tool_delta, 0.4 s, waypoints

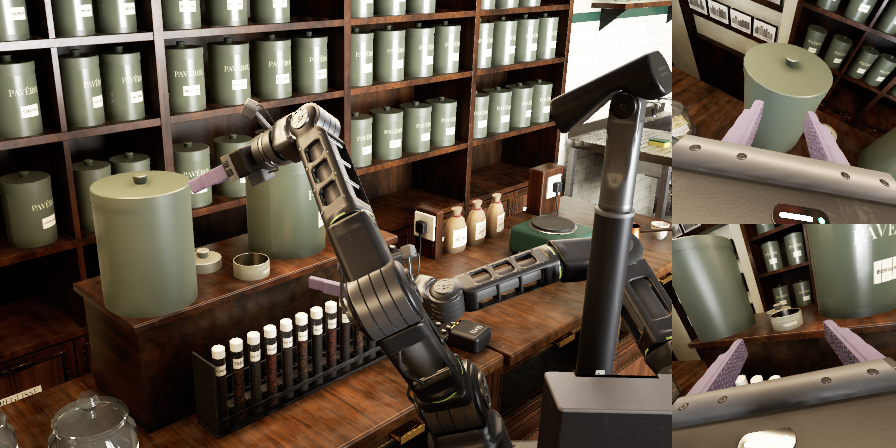R -17 603 1397, -86 0 51, 51 0 86, 102. L -238 371 1294, -77 46 43, 48 -1 88, 55. Camera 907, 0 33 94, 100 0 0

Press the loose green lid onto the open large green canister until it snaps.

R500500500 L498501499500499500500
